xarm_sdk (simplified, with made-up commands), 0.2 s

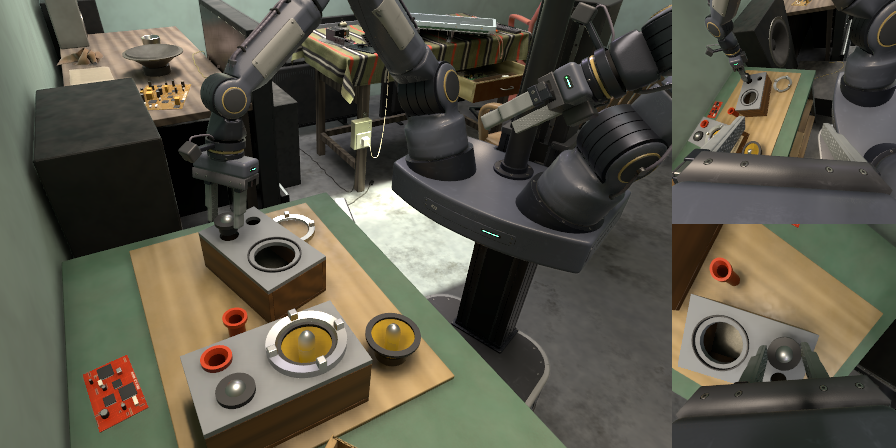R 569 -294 140, 21 7 -98, 34 -94 0, 47. L 285 79 355, 21 -74 -64, -94 4 -34, 110. Camera 941 329 632, -60 -55 -59, -68 73 1
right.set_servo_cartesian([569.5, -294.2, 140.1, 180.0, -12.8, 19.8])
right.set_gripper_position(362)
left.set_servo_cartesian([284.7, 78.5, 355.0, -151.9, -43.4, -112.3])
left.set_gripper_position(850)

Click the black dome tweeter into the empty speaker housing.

right.set_servo_cartesian([569.7, -293.5, 132.3, 180.2, -12.7, 19.5])
right.set_gripper_position(287)
left.set_servo_cartesian([284.6, 78.6, 354.9, -151.9, -43.4, -112.4])
